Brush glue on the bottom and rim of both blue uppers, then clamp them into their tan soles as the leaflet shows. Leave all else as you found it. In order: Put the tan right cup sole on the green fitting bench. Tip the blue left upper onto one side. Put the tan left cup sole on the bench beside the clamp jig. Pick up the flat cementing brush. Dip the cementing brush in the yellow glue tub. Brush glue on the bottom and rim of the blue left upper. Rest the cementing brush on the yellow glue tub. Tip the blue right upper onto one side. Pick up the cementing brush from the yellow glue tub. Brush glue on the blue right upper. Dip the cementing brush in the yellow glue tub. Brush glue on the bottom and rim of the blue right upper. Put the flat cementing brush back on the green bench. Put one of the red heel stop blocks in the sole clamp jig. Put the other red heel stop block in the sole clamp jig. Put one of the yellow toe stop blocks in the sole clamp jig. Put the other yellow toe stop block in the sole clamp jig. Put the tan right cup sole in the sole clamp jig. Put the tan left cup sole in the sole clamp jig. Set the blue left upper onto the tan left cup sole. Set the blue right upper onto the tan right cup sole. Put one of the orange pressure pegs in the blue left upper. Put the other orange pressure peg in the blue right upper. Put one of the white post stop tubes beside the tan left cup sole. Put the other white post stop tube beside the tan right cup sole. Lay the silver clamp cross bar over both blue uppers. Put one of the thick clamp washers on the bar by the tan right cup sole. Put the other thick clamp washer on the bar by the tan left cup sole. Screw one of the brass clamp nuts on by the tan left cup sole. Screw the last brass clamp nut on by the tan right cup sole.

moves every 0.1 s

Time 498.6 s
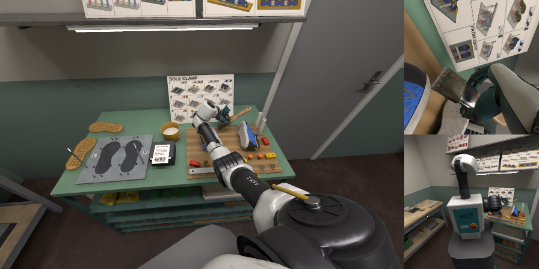C546 R535643419571570502499499600045t516516624i524576625m507576626r490543556l478541551e521610317 E470545

R494499496500500499500
R488500494500500498500
R485502492499499498500
R488502492
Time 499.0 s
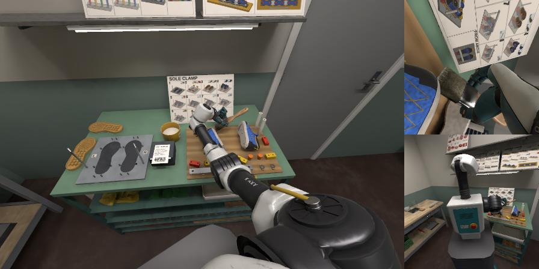C546 R531644417573568502498500600045t516516624i524576625m507576626r490543556l478541551e518611316 E470545

R495502490
R501503489
R504503489
R505502490
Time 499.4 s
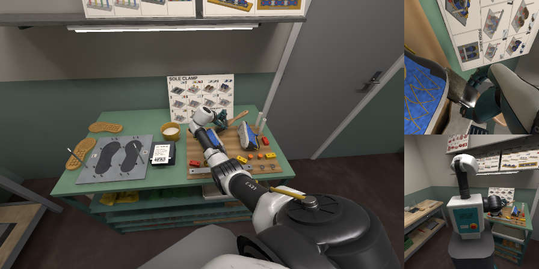C546 R531646413573569502498500600045t516516624i524576625m507576626r490543556l478541551e519614313 E470545

R510502493
R516503495
R513504493
R504506489
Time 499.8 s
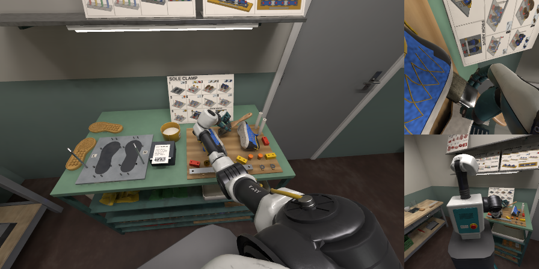C546 R536648411573569502498500600045t516516624i524576625m507576626r490543556l478541551e523617310 E470545

R494504491
R489500496
R489497503
R493498507
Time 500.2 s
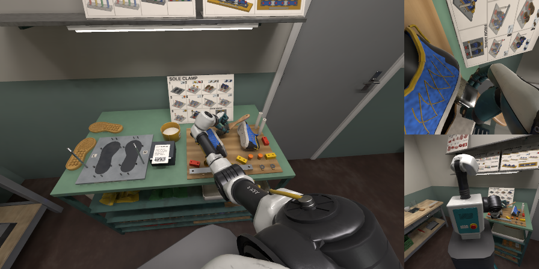C546 R533649411573568502498500600045t516516624i524576625m507576626r490543556l478541551e522618309 E470545

R495498509
R495496509
R494495508
R493494508
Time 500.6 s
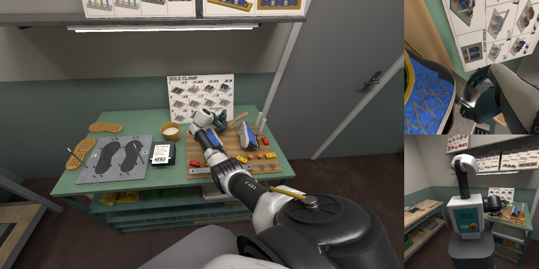C546 R531649415573568501498500600045t516516624i524576625m507576626r490543556l478541551e519614313 E470545

R493492507
R495491506
R501492506
R508492503
